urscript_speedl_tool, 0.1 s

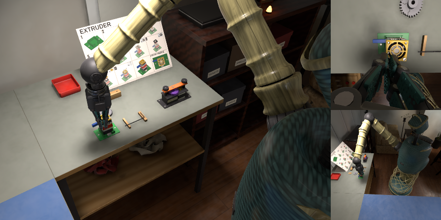R -217 793 778, -1 100 0, 96 1 29, 5. Base. Camera 895, 2 68 73, 100 -2 0

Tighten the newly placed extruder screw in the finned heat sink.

speedl(in_tool([0.001, -0.041, 0.010, -0.01, 0.00, 2.22]), a=5)
rq_move(255)
set_base([0.000, 0.000, 0.00])
